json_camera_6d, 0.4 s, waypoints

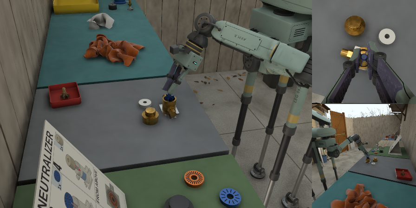R 49 -56 1070, -49 84 23, -49 -49 72, 12. Base. Camera 1484, 2 -83 -55
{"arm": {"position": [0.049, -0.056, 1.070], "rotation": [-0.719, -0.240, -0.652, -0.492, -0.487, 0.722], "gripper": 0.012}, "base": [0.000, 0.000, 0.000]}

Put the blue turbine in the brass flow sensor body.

{"arm": {"position": [0.049, -0.048, 1.075], "rotation": [-0.719, -0.240, -0.652, -0.492, -0.487, 0.722], "gripper": 0.009}, "base": [0.000, 0.000, 0.000]}
